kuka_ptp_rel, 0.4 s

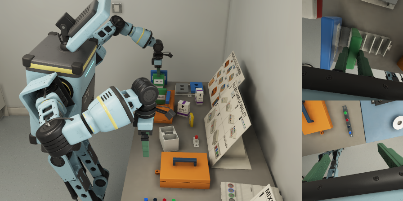R joints 120 70 -89 98 -80 108 -151, 411 -441 359, 1 0 -100, 0 -100 0, 110. L joints -45 113 18 76 116 -57 -8, 404 615 110, 1 0 -100, -1 -100 0, 22. Torso joints 511. Base. Camera 491 -1278 1036, -6 85 -51, 100 6 -2

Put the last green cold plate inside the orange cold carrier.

R: PTP_REL {A1 0.02, A2 0.12, A3 0.01, A4 0.09, A5 0.01, A6 0.00, A7 -0.03}
L: PTP_REL {A1 4.32, A2 -0.76, A3 -1.12, A4 1.19, A5 -1.29, A6 -2.70, A7 0.72}
L: GRIP(0.7)
